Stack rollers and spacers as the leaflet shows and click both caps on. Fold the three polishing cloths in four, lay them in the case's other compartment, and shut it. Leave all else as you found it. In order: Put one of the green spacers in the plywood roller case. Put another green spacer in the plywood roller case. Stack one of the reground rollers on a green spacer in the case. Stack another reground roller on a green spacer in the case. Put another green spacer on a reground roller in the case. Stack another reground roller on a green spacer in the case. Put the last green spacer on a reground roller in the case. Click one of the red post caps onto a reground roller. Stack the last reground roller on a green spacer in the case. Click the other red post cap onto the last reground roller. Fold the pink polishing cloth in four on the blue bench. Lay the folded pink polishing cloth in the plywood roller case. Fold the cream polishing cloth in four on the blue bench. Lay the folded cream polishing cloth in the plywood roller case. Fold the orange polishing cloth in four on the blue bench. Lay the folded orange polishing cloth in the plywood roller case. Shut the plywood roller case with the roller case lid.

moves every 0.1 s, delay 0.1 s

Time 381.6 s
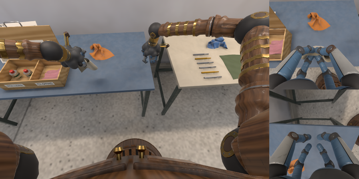C559 R529669423499598521433515427035t500472679i527500679m500527679r473500679e607563348 L411637389497578563568456558006t500514677i510504676m498489677r488499676e341534287

R501499499 L464497509499500500500e494498484
L464497510e493506486
L464496510e495501488
L464497510499499500500e499496494
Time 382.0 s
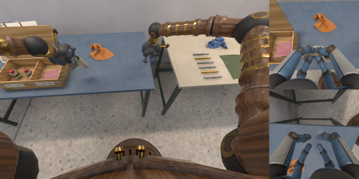C559 R529669423499598521433515427035t500472679i527500679m500527679r473500679e607563348 L395636394497579562568457559006t500514677i510504676m498489677r488499676e337532279

L464497510e497502493
L464496510e494510491
L464496509500500500500e496505493
L464497509499500500500e501498501
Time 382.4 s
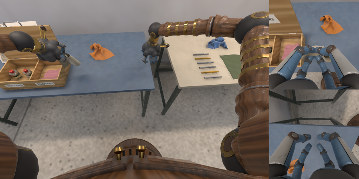C559 R529669423499598521433515427035t500472679i527500679m500527679r473500679e607563348 L378635399497579561568457560006t500514677i510504676m498489677r488499676e335533274

L465497510
L466497511
L465498511499500500500
L464500511
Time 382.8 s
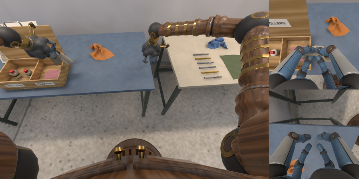C559 R529669423499598521433515427035t500472679i527500679m500527679r473500679e607563348 L362635404497580560568458560006t500514677i510504676m498489677r488499676e336531272

L465501512499500500500
L466503512
L467504513499500501500
L467505513
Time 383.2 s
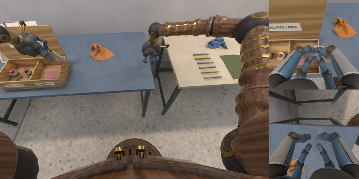C559 R529669423499598521433515427035t500472679i527500679m500527679r473500679e607563348 L346636410498581558568459561006t500514677i510504676m498489677r488499676e335535274

L470507513499499500500
L476513512499499500500
L482518511499500501500
L488525509499500501500
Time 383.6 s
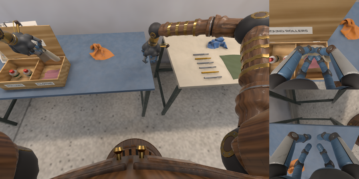C559 R529669423499598521433515427035t500472679i527500679m500527679r473500679e608563348 L333640417498583556568460562006t500514677i510504676m498489677r488499676e335545278

L494529508499499501500
L498528506499499501500
L501524505499500500500
L501518503
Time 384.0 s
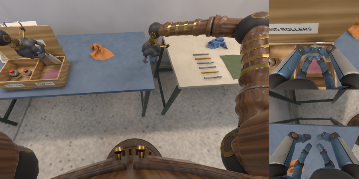C559 R529669422499598521433515427035t500472679i527500679m500527679r473500679e608563348 L329653421497584554568462563006t500514677i510504676m498489677r488499676e336555284

L501512502
L502505500
L502500499
L501498499500500501500
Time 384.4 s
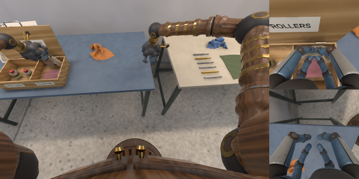C559 R529669422499598521433515427035t500472679i527500679m500527679r473500679e608563348 L329659422498584554568462563006t500514677i510504676m498489677r488499676e337560287

hold
hold
hold
hold
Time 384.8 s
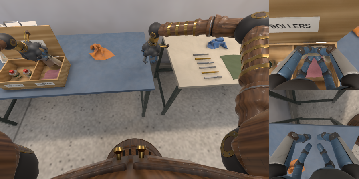C559 R529669422499598521433515427035t500472679i527500679m500527679r473500679e608563348 L329659422497584553568462563006t500514677i510504676m498489677r488499676e337559287

L503497499
hold
hold
hold
hold
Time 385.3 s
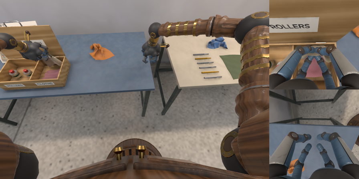C559 R529669422499598521433515427035t500472679i527500679m500527679r473500679e608563348 L329659422497584554568462563006t500514677i510504676m498489677r488499676e337559287

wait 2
L501500498
L501503498
L500506498499499500500
L500509497
L501511495499500500500
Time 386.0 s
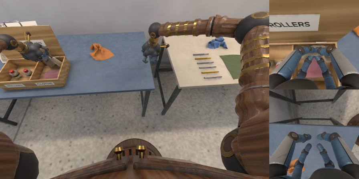C559 R529669423499598521433515427035t500472679i527500679m500527679r473500679e608563348 L329661422497585553568463564006t500514677i510504676m498489677r488499676e337560288

L501512493498500500500
L501511490497500500500
L502511489496500500500
L502510488496500500500
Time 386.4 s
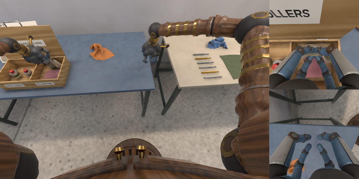C559 R529669422499598521433515427035t500472679i527500679m500527679r473500679e608563348 L329667419497586550568464565006t500514677i510504676m498489677r488498676e337562288

L502510489495500499500
L501510488495500499500
L502509488495500500500
L502509488494500500500
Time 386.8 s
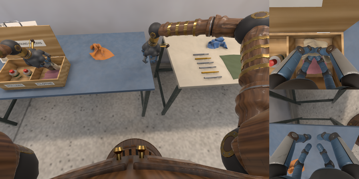C559 R529669422499598521433515427035t500472679i527500679m500527679r473500679e608563348 L329672414498590544567468567006t500514677i510504676m498489677r488498676e337564288

L502509488494500500500
L503509488495500500500
L503508488495500500500
L502507488494500500500
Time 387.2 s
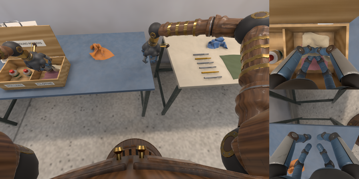C559 R529669422499598521433515427035t500472679i527500679m500527679r473500679e608563348 L329677409498593537567474569006t500514676i510504676m498489677r488498676e337564289

L502506489494500500500
L502506489494500499500
L501506489494500499500
L501506489494500500500
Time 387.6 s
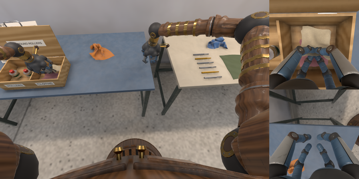C559 R529669422499598521433515427035t500472679i527500679m500527679r473500679e608563348 L330681404499596528567480571006t500514676i510504676m498489677r488498676e338565290

L502505489494500500500
L502505489494500500500
L502504489494500500500
L501503491495500500500
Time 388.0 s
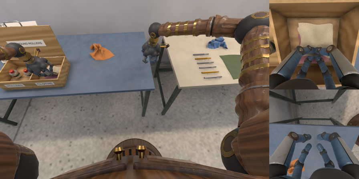C559 R529669422499598521433515427035t500472679i527500679m500527679r473500679e608563348 L330684399500598519567486573006t500514676i510504676m498489677r488498676e339566292

L501502492496500500500
L501501494496500500500
L501500495
hold
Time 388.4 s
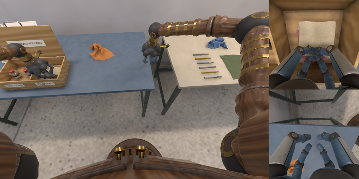C559 R529669422499598521433515427035t500472679i527500679m500527679r473500679e608563348 L330686396500599513567491574006t500514676i510504676m498489677r488498676e340567294

hold
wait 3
Lt500487492i479496486m502522485r520502487
L501497499t500494496i491496493m502510493r509502494
L501496499t500507501i508496500m502493500r493502501
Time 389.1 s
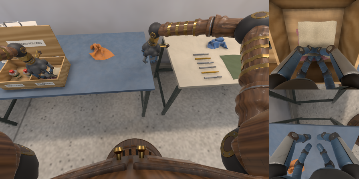C559 R529669422499598521433515427035t500472679i527500679m500527679r473500679e608563348 L330686395500599512567491574006t500514676i510504676m498489677r488498676e340567294

L501496499t500506502i510496502m502491502r492502503
L502496499t500512503i516495503m502484503r485502504
L501496499t500506502i511497503m501489503r490501503
L501496499t500508500i510499501m500490501r490500501
